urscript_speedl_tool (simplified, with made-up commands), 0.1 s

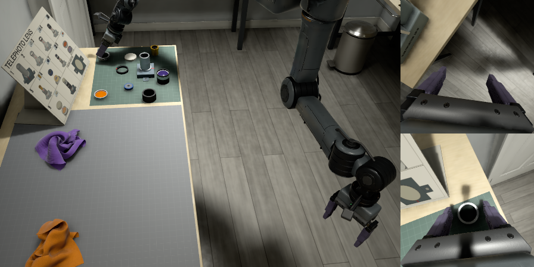R -417 965 1477, -54 84 5, 9 0 100, 71. L 419 881 524, -8 99 -9, -59 3 81, 94. Base. Camera 1008, 3 71 70, 100 -4 0

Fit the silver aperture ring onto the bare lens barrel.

right: speedl(in_tool([-0.019, -0.005, 0.046, 0.00, 0.00, 0.00]), a=5)
right: rq_move(62)
left: speedl(in_tool([0.000, 0.000, 0.000, 0.00, 0.00, 0.00]), a=5)
left: rq_move(0)
set_base([0.000, 0.000, 0.00])
